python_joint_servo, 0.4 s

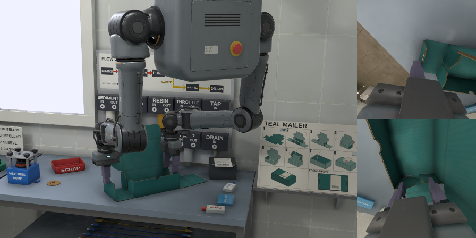R joints 1 3 -18 86 -34 -85 -40, 394 -112 82, 1 -1 -100, 100 3 1, 61. L joints -3 0 -11 88 5 -85 5, 404 183 72, 0 0 -100, -2 -100 0, 0. Torso joints 692. Base. Camera -1215 853 731, 83 -51 -23, -53 -85 1
right.servo_j([0.016, 0.052, -0.309, 1.505, -0.602, -1.489, -0.693])
right.gripper.move(0.061)
left.servo_j([-0.059, 0.008, -0.188, 1.540, 0.087, -1.482, 0.086])
left.gripper.move(0.000)
torso.move(0.692)
base.move(0.000, 0.000, 0.000)

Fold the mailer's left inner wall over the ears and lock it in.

right.servo_j([0.009, 0.063, -0.321, 1.493, -0.595, -1.465, -0.688])
right.gripper.move(0.062)
left.servo_j([-0.068, -0.001, -0.201, 1.452, 0.089, -1.387, 0.098])
